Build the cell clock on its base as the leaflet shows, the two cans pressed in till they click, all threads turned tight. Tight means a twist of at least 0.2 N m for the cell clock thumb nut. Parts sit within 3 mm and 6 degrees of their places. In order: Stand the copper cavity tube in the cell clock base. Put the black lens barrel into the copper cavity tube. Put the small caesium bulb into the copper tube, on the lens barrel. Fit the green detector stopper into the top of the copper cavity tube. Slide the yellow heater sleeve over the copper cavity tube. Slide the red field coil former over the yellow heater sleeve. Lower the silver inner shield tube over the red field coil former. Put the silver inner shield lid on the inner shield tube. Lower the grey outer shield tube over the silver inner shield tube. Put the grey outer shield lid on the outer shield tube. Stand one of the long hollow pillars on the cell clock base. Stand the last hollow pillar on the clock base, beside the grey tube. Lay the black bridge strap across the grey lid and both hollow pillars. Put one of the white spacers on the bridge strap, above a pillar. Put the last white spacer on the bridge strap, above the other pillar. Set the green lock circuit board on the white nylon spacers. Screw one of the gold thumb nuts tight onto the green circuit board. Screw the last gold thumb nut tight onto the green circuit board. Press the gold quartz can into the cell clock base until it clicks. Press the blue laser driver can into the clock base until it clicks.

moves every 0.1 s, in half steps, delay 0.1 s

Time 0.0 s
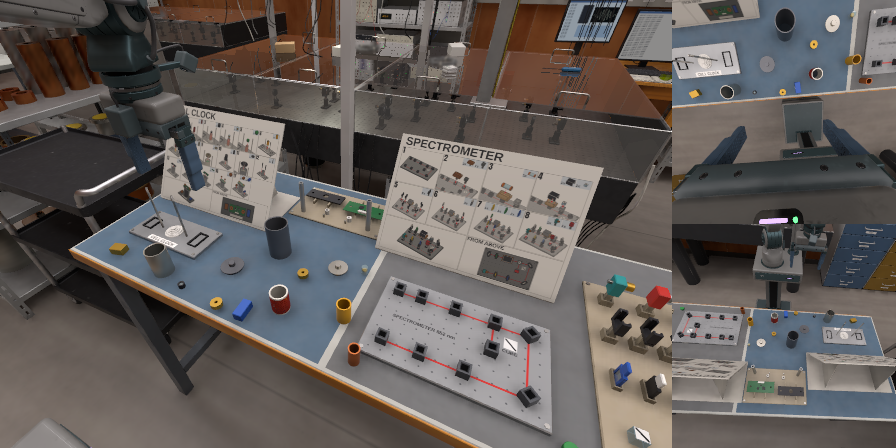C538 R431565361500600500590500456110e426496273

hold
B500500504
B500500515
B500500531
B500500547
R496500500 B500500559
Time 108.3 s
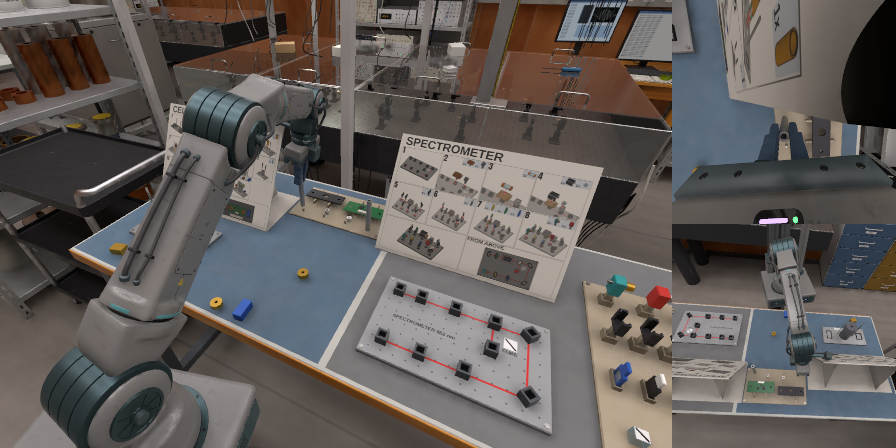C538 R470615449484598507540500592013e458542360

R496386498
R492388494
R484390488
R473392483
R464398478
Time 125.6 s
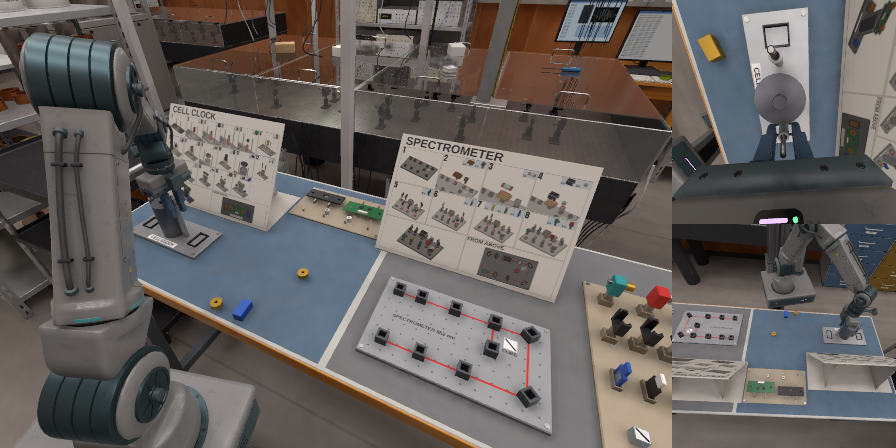C538 R393625419499600499544501590021e425525348

R500478500
R500458500
R501434498
R503420499
R516428494
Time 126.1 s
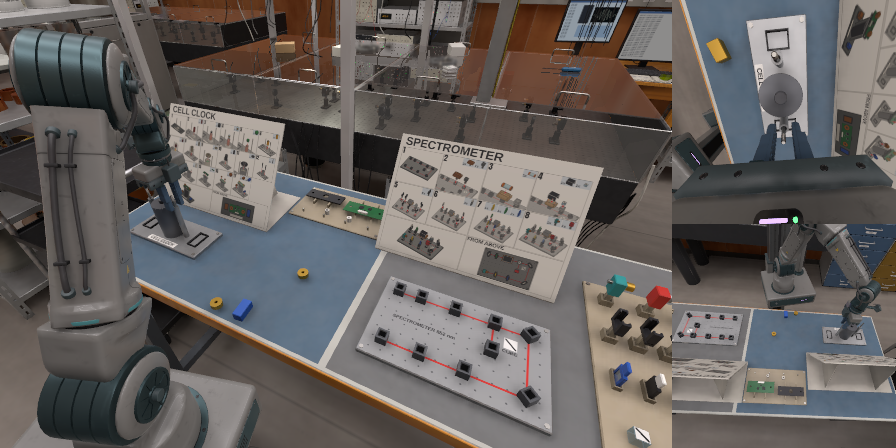C538 R393617419499600500544501590021e425523345

R536450489
R568472479
R594484474
R610496475
R613502481500500500535
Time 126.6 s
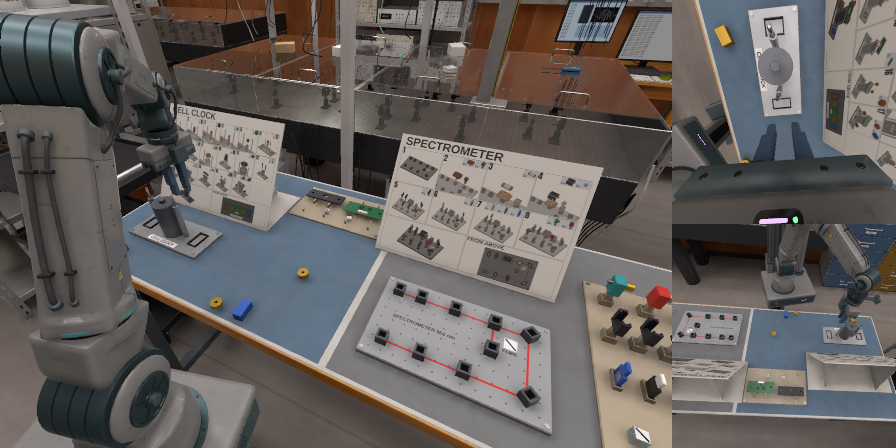C538 R408605415499600500544501590021e429517333

R613508490
R615510495
R615512506
R614512517
R612514529
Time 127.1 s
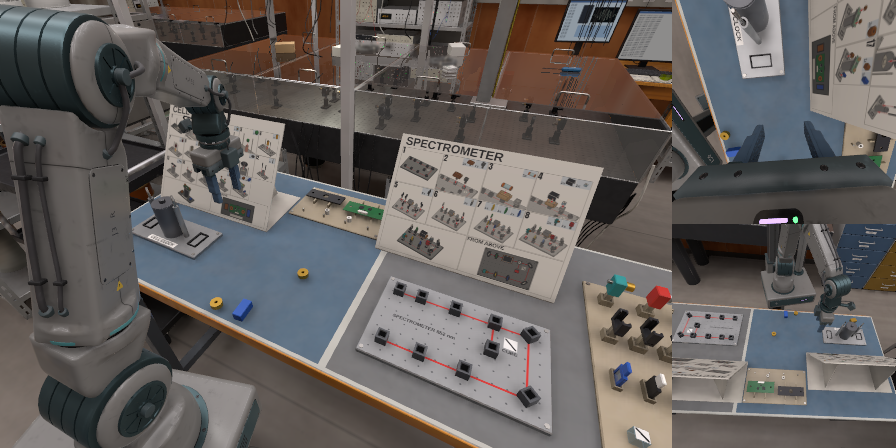C538 R437607414499600500544501590056e437518332

R608516538
R602520551
R596522559
R590528567501502498500
R582532575
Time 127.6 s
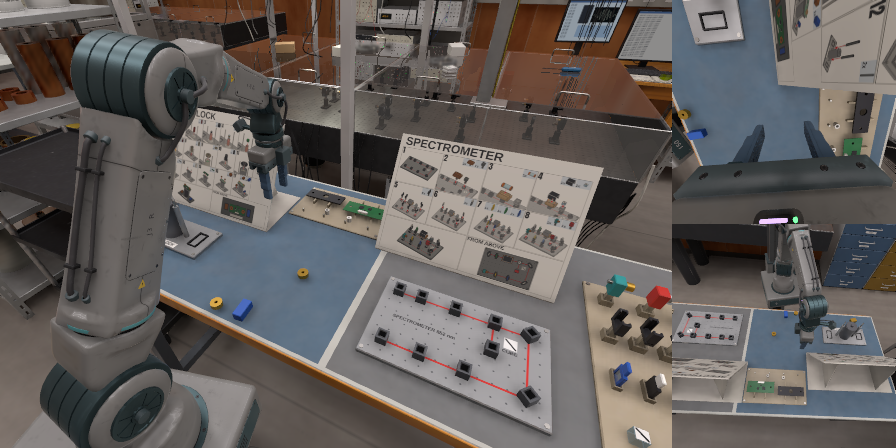C538 R463612426499600500544501590056e449527345

R572540581
R567546583
R559552586
R552556587
R543560587
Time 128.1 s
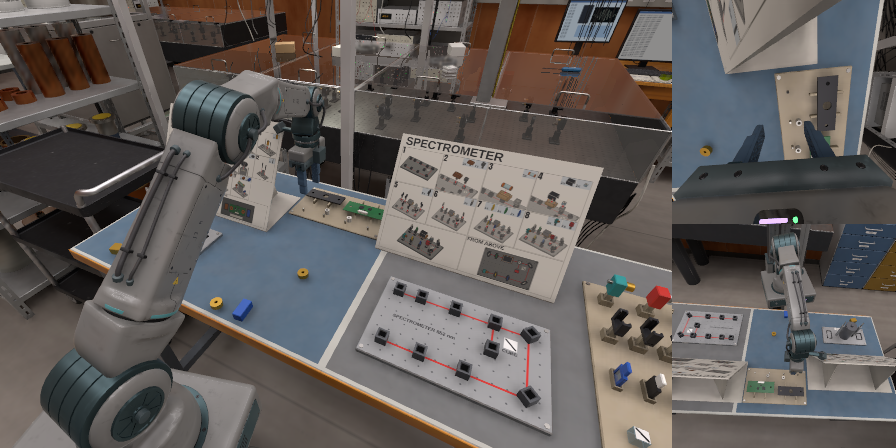C538 R481623447499600500545501589056e459549366

R536560582
R525552563
R514542540
R507522519
hold
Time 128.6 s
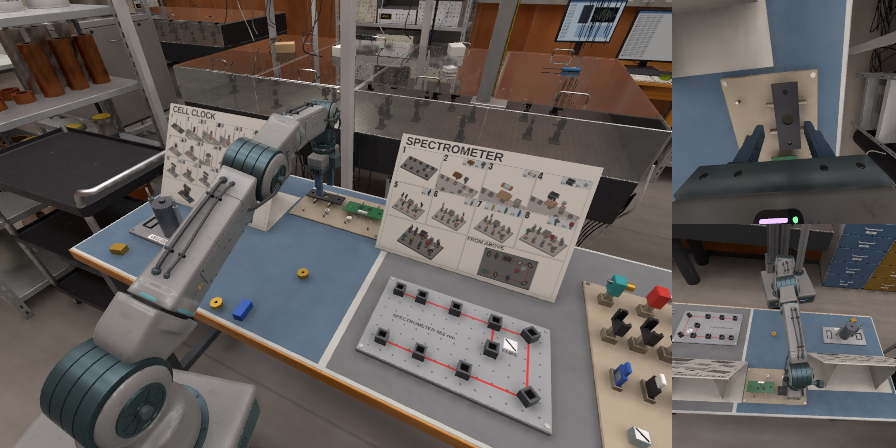C538 R488636462499600500545501589056e461573379

hold
hold
hold
R503510499501498498500
R503522499
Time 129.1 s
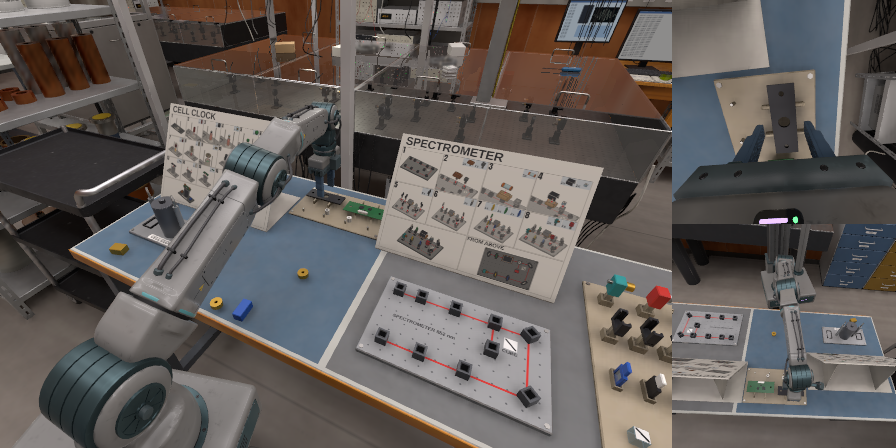C538 R488637463500600500545500589056e460573379

R503528499
R500528500
R500516500
hold
hold
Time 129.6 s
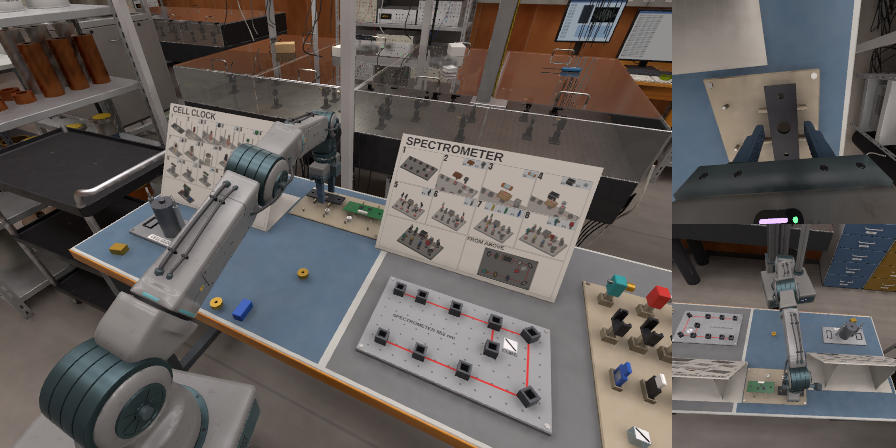C538 R489642463500600500544499590056e461573379

R500500500500500500477
hold
hold
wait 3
R501480498
R498458495
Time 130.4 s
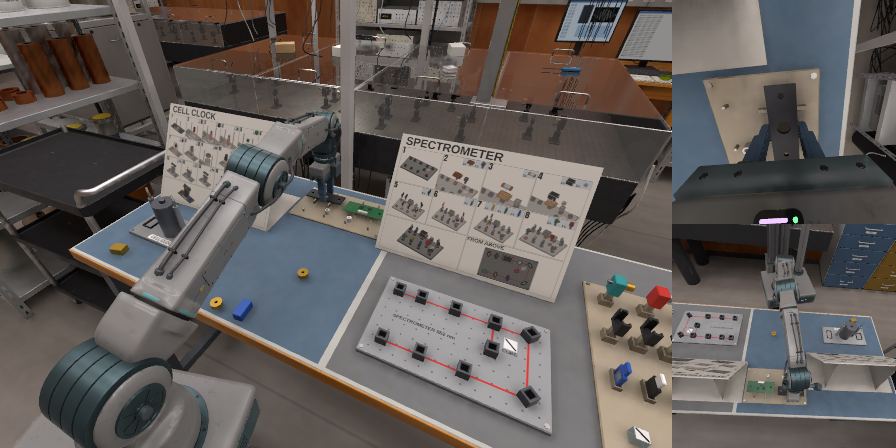C538 R489642463500600500544499590039e461573379

R496430476
R490418451
R488418423
R482430407
R475436404
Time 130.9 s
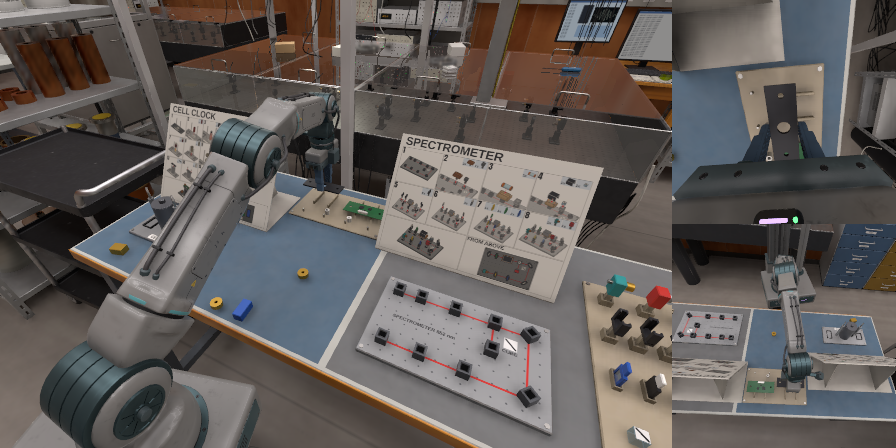C538 R487625451501600501544499590039e460549365

R468434409
R458432420
R449436431
R429446449
R409460463
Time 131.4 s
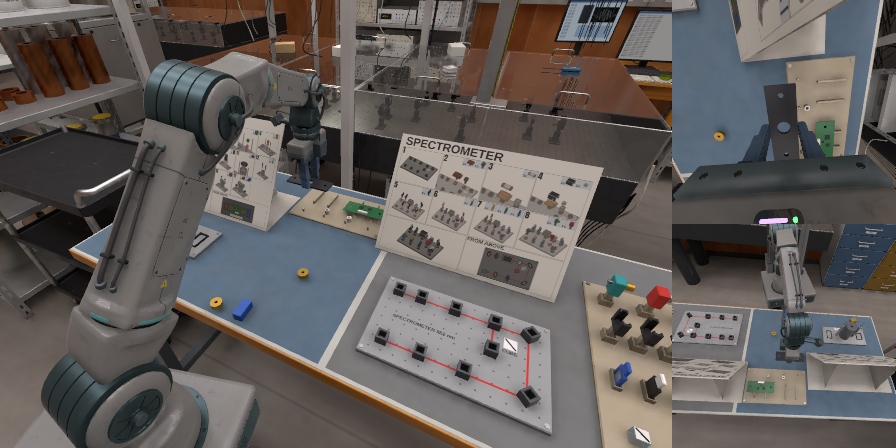C538 R478610432501600501544499590039e454531349

R390476479
R384488487
R383496495499500502500
R383498499
R382500501
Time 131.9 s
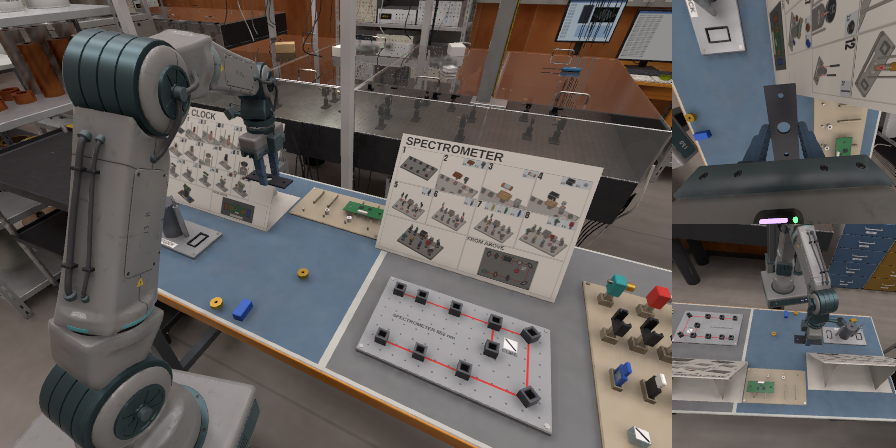C538 R452604426501600500544499590039e442523341

R382502501
R382500501
R382500501
R383502499
R383502499
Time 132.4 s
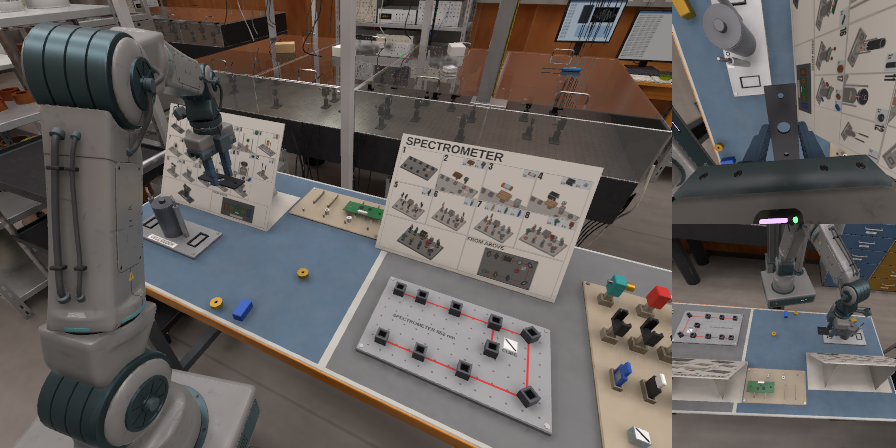C538 R421604426500600500544500590039e432521341

R382502501
R382502501
R385504500
R391508501
R415512502
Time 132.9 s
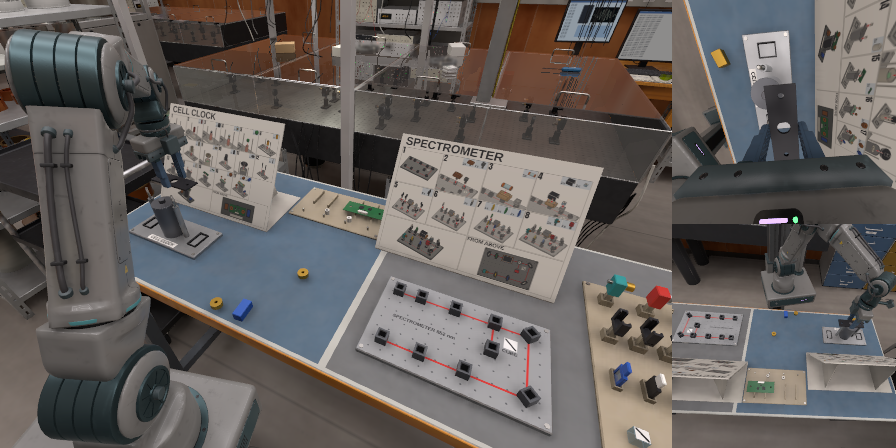C538 R391605426500600500544500590039e422524346

R442516501
R473510500
R492504498
hold
hold
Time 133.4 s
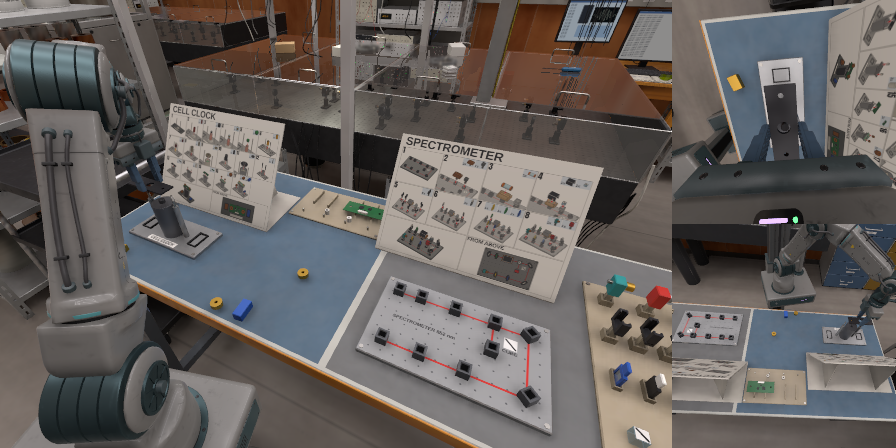C538 R378608426500600500544500590039e417526350

hold
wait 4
R512500494
R521504488
R524510487
R520514492
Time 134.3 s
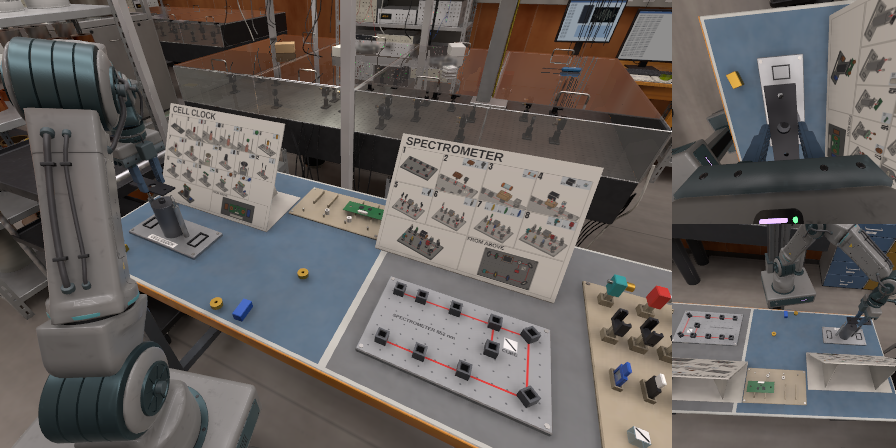C538 R381608425500600500544500590039e419525348

R511518496
R505522498
R500532500
R499538502
R500534500
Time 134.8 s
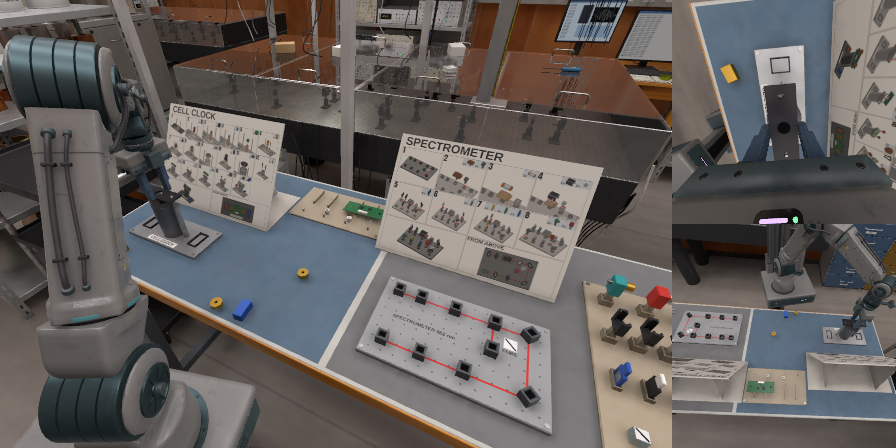C538 R383614424500600500544500590039e419525348

R500524500502500501500
hold
hold
hold
R500500500500500500510
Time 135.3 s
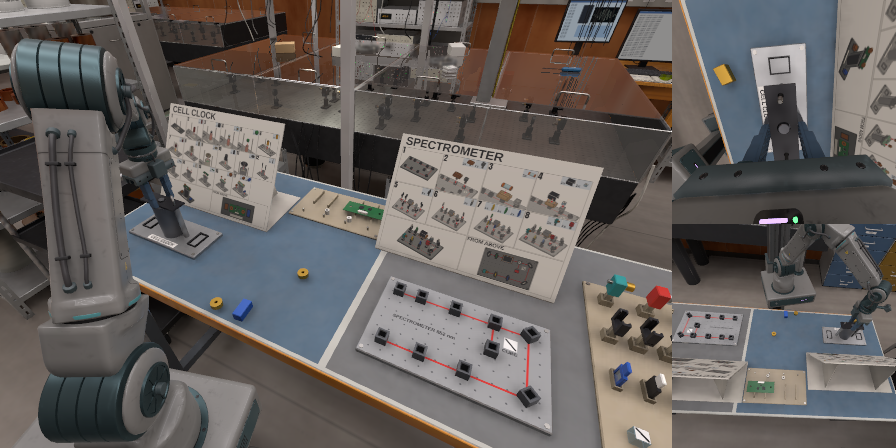C538 R383619424500600501544499590039e419526350

R500500500500500500507
hold
hold
R501490498
R501470498
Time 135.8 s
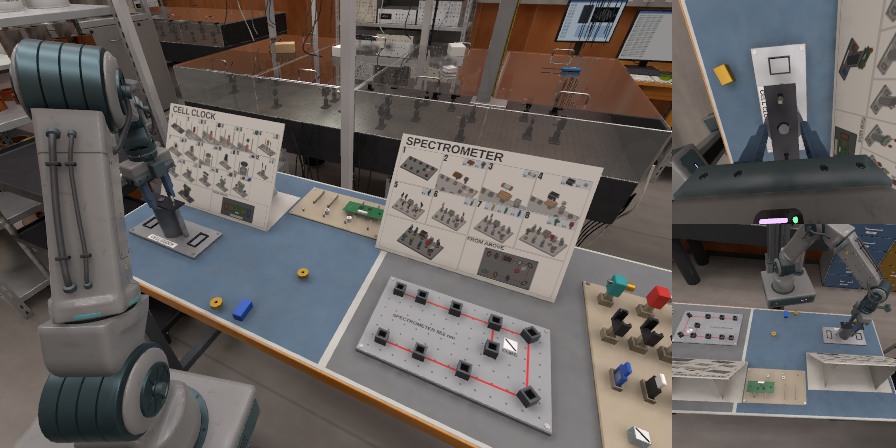C538 R383619424500600501544499590046e419526350

R508454497500502500500
R520450496500504500500
R543462494500510500500
R571480490500518500500
R595496486500526500483
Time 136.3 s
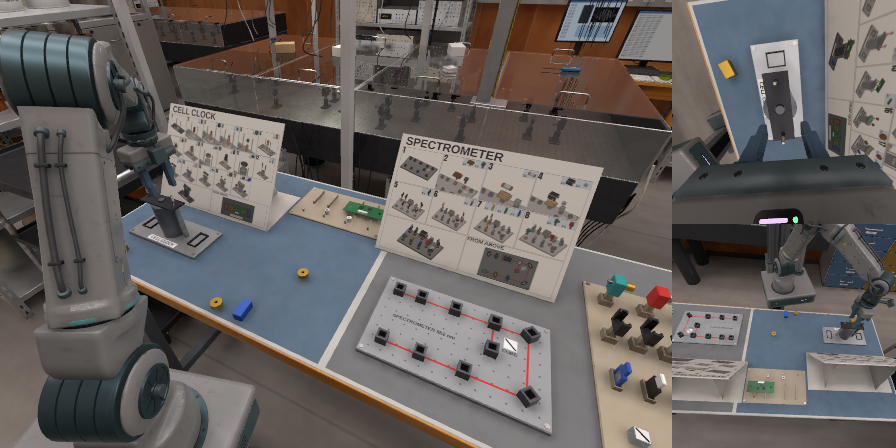C538 R391609423500600501550499587046e422522344

R612500489500532500500
R617500492500536500500
R619500497498538499500
R619500501498540499500
R618500508500540500500
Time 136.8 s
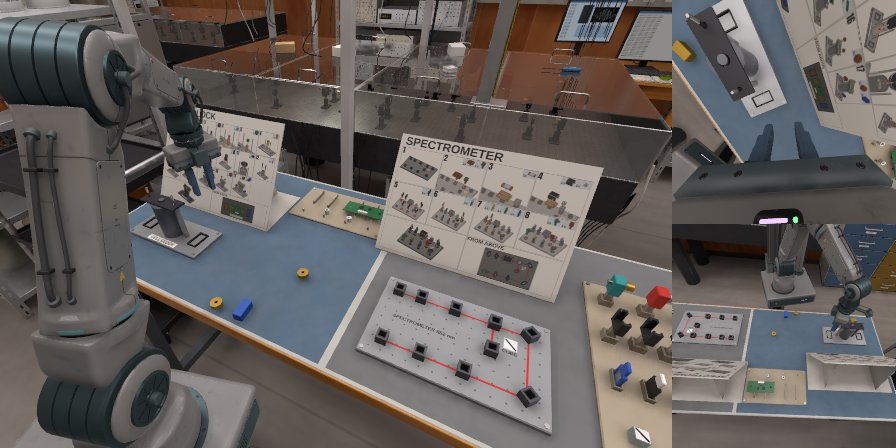C538 R417609421500600500572500570029e428520338

R617500514500542500500
R618500518500542500500e539512516
R615500524500544500500
R615500528500542500500
R612500534500542500500
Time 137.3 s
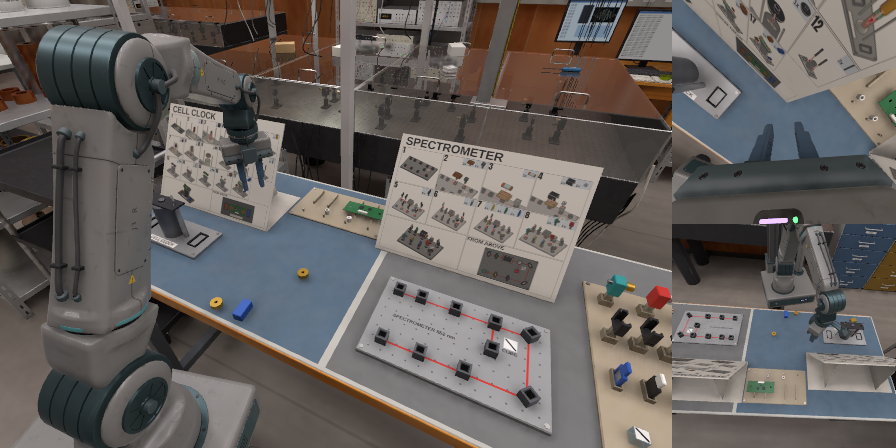C538 R447609426500600500593500538029e437522341

R612500540500540500500
R609504545500538500500
R607508549501536498500
R602522551501534498500
R593538551500530500500
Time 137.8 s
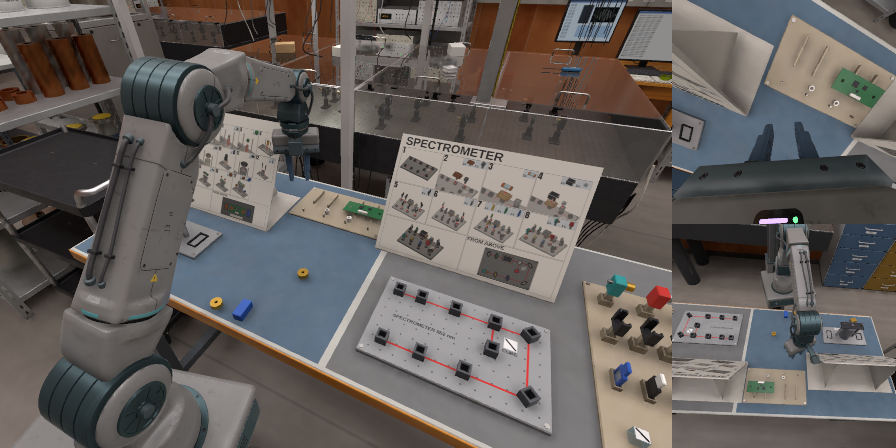C538 R478611438500600500600500502029e449535356

R574548544500522500500
R551546533501514498500
R524530518501508498500
hold
hold
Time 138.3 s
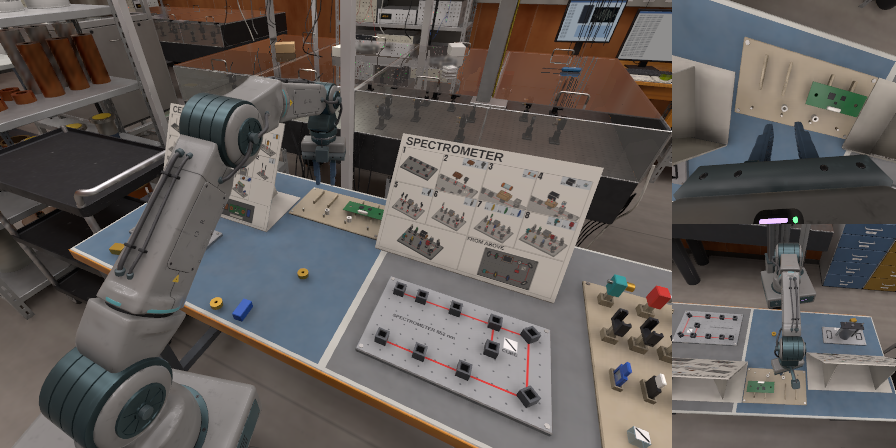C538 R489620446500600500599500489029e456546365

hold
R500500500
hold
hold
R502500501
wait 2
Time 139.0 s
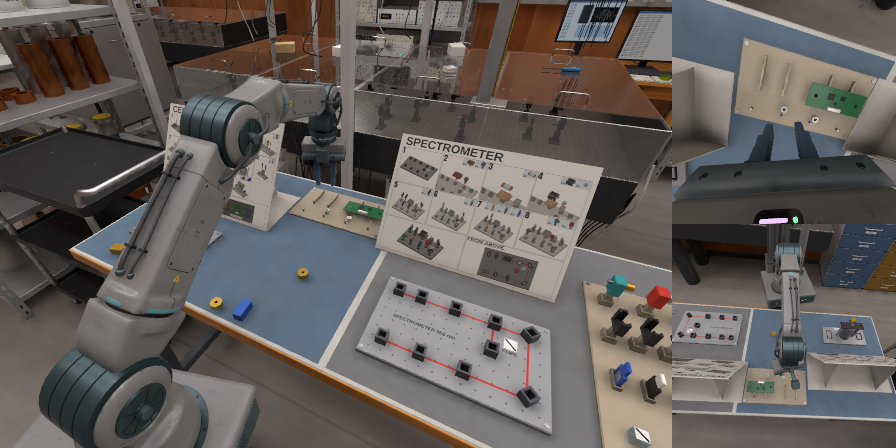C538 R489620446500600500599500489029e456546365

hold
R500500500
R500510500e501510498
R500526500e501526498
R500544500e501540498
R500552500e500544500
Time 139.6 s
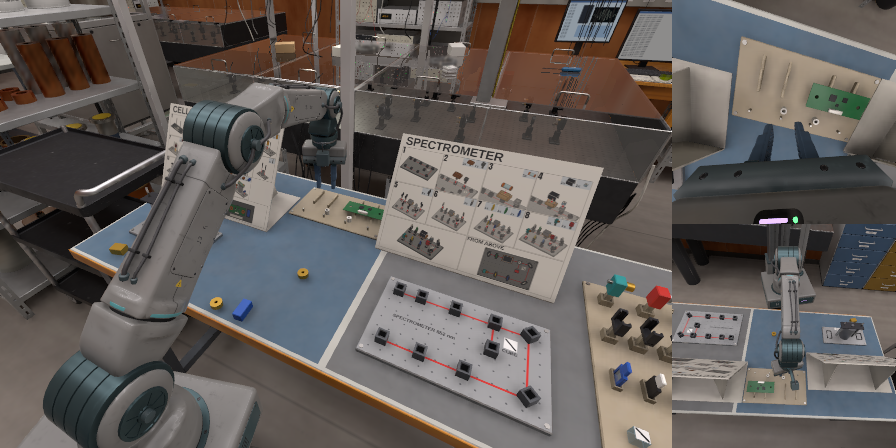C538 R489625446500600500599500489029e456551365

R500550500e500542500
R500542500e501540498
R500540500e501540498
R500536500e499540497
R500524500e497534496
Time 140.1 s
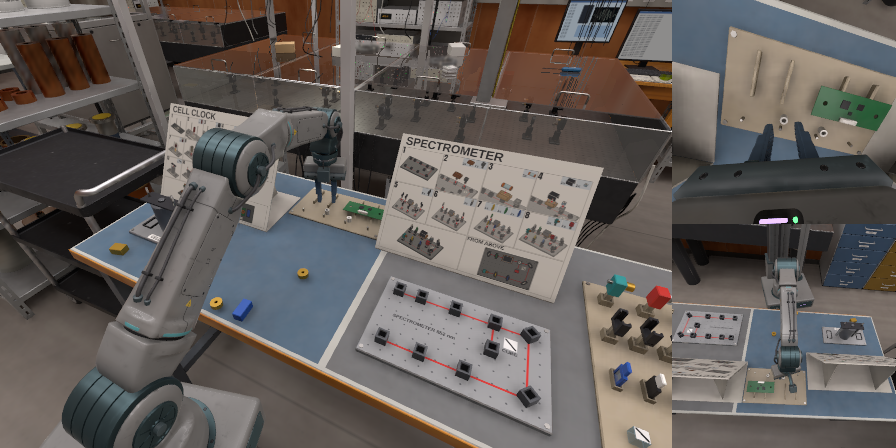C538 R489636446500600500599500489029e456562365

Re499518497
hold
hold
hold
hold
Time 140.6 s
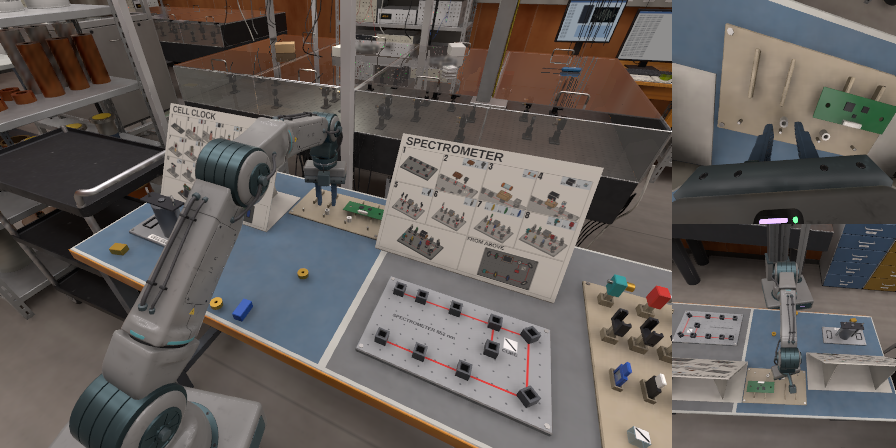C538 R489637446500600500599500489029e456564365

R499514497
R499526497
R499534497
R500530500
R500518500
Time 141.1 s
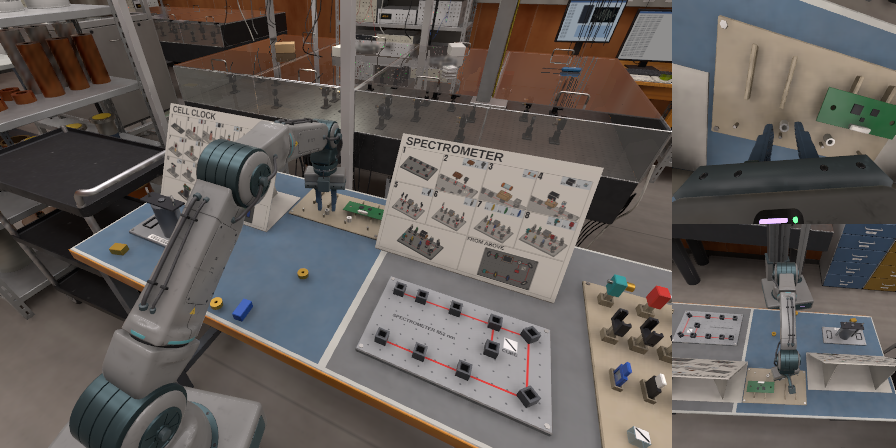C538 R489643445500600500599500489029e457565365

R500508500
hold
R500500500502500501480
hold
hold
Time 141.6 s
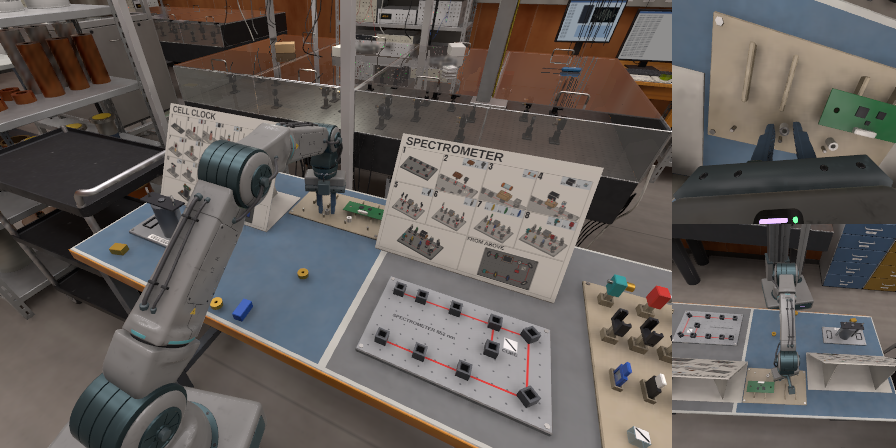C538 R489644445500600500599500489012e457565365

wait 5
R498498499
hold
hold
hold
R500480500
R498456499
